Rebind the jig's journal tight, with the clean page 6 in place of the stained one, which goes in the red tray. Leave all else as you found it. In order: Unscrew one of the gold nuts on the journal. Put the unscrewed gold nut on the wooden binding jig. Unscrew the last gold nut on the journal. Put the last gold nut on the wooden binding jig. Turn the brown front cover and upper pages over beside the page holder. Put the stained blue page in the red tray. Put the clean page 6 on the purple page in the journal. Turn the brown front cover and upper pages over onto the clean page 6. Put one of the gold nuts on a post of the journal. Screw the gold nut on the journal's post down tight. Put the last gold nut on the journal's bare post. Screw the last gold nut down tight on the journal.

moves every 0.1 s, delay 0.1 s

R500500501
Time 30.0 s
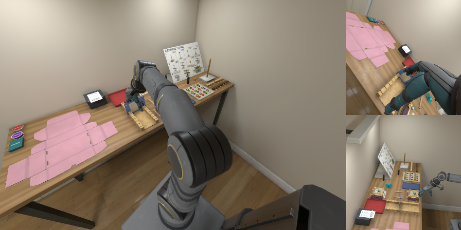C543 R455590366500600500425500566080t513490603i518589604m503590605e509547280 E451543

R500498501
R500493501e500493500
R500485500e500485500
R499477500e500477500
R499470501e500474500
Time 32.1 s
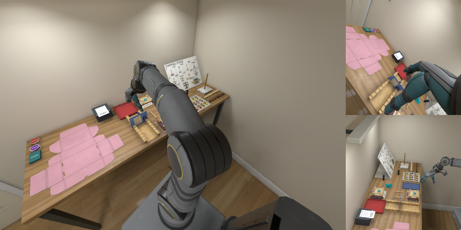C543 R455591366500600500425500566080t513490603i518589604m503590605e509547280 E451543

hold
B501497499
B504490498
B508481495
B511471493
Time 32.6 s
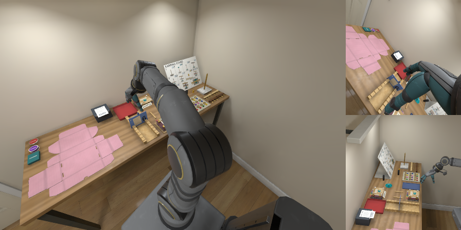C543 R455590366500600500425500566080t513490603i518589604m503590605e509547281 E451543

B514463491
B517455489
B520448487
B522442486
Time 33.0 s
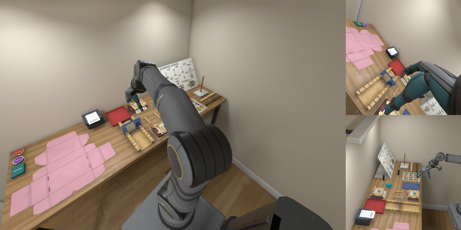C543 R455590366500600500425500566080t513490603i518589604m503590605e509547281 E451543

B524437485
B526434484
B527431483
B527429483
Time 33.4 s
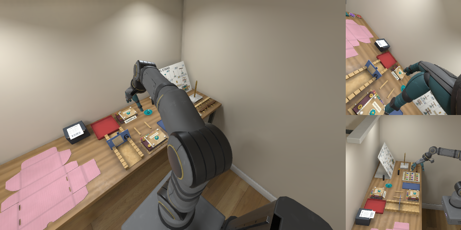C543 R455590366500600500425500566080t513490603i518589604m503590605e509547280 E451543

B526429483
B526430483
B526432484
B525436485
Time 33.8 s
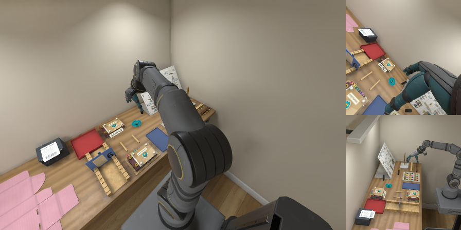C543 R455590366500600500425500566080t513490603i518589604m503590605e508547277 E451543

B523441486
B520447487
B518453488
B515460490
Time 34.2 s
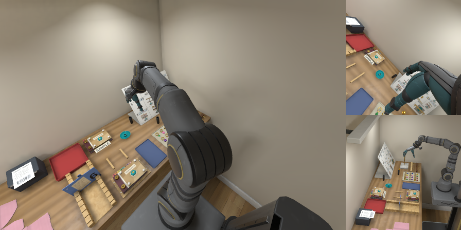C543 R455591366500600500425500566080t513490603i518589604m503590605e509547280 E451543

B512469492
B509478495
B505487497
hold
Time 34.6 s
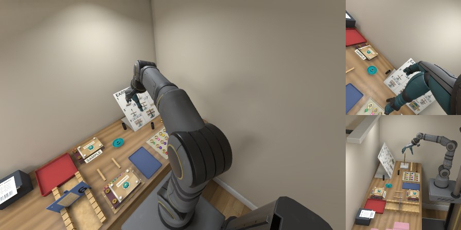C543 R455591366500600500425500566080t513490603i518589604m503590605e509547279 E451543

hold
hold
hold
hold
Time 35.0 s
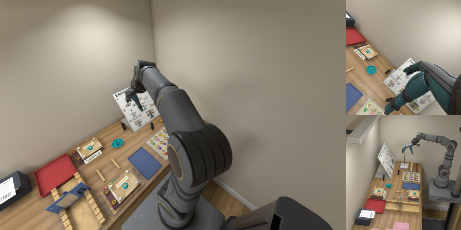C543 R455590366500600500425500566080t513490603i518589604m503590605e509547280 E451543

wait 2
E505501
E524507
E554515
E589525
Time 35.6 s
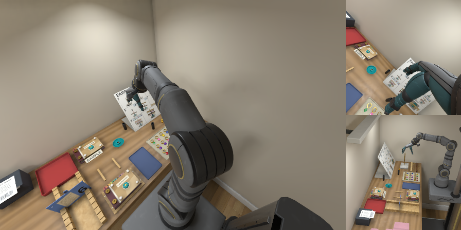C543 R457590367500600500427500568080t513490603i518589604m503590605e510547280 E453544

E620534
E640540
E647542
E638539
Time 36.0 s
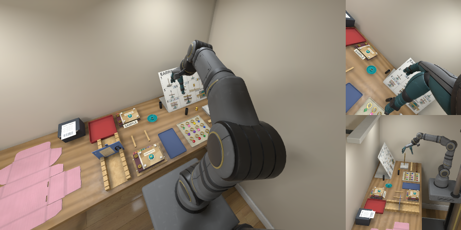C550 R515588374500600500460500592080t513490603i518589604m503590605e529545273 E476550

E615532
E580522
hold
hold
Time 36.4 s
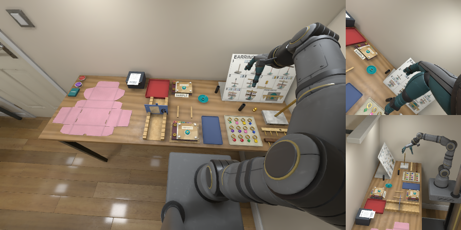C559 R585586348500600500513500599080t513490603i518589604m503590605e545543254 E507559

hold
hold
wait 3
R500501501
R498503502499499499500
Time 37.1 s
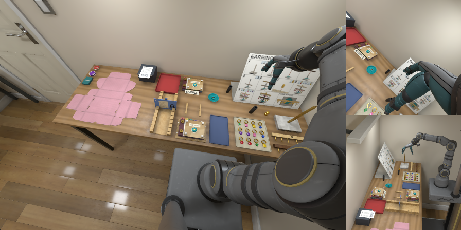C559 R590586344500600500517500599080t513490603i518589604m503590605e546542253 E509560

R495508505498497499500
R491515508497494497500e497499507
R487524511496491497500e496499511
R482532512495489496500e495499514
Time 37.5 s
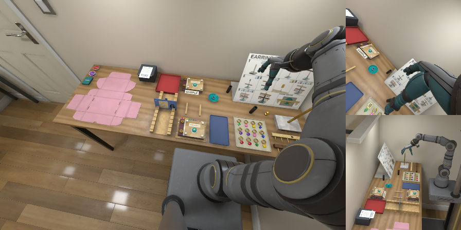C559 R588589346502600498513502599080t513490603i518589604m503590605e546542254 E509560

R478540513493486496500e497500517
R475548512492484496500e498500519
R472555511492482497500e501501521
R469561507492481499500e503501522
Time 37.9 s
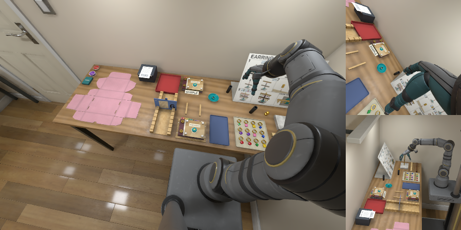C559 R581603350508599490496510599080t513490603i518589604m503590605e544542259 E509560

R465564503492479500500
R462565498492479502500
R459563494494478504500e514503519
R457558490496479506500e518504516
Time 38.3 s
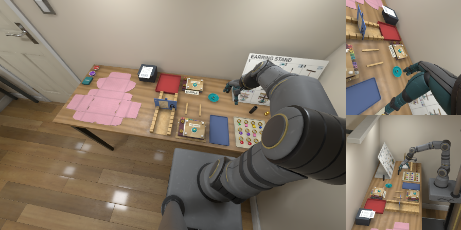C559 R567627350511598483469520593080t513490603i518589604m503590605e547543268 E509560

R456550487498479507500e521504512
R454541486500479507500e522505508
R454532485502480507500e522505504
R456523486504482507500e522505500
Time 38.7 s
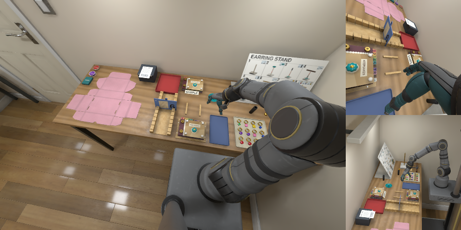C559 R553642346508598483449519584080t513490603i518589604m503590605e553544271 E509560

R459514487506484507500e522504497
R463507488507486506500e520503494
R468502490508487506500
R474499492507489504500
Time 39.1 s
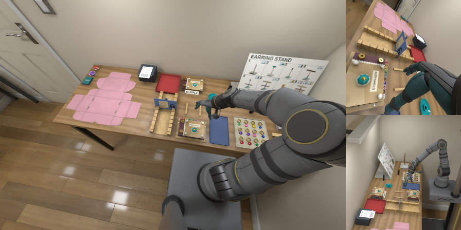C559 R539647341504600491433509574080t513490603i518589604m503590605e560545271 E509560

R480497494506491503500
R485496496505494502500
R490497497504496502500
hold
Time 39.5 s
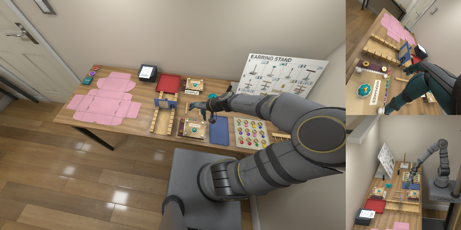C559 R532646340501600499426501567080t513490603i518589604m503590605e563546268 E509560

hold
R500500500
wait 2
R497502497500496500500t500503501i500497501m500497500
R493504494500491500500t500509501i500491501m500491500
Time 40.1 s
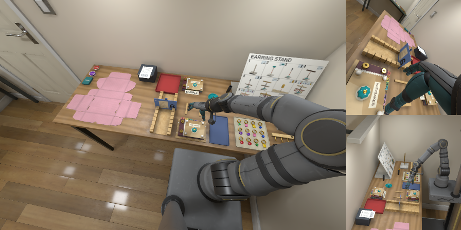C559 R531646339500600500425500566080t513490603i518589604m503590605e565546268 E509560

R487508489500483500500t500512501i500489501m500488500
R482511485500477500500t500512500i500488500m500488500
R476514480499471500500t500511500i500490500m500488500
R472516477499466500500t500511500i500489500m500488500
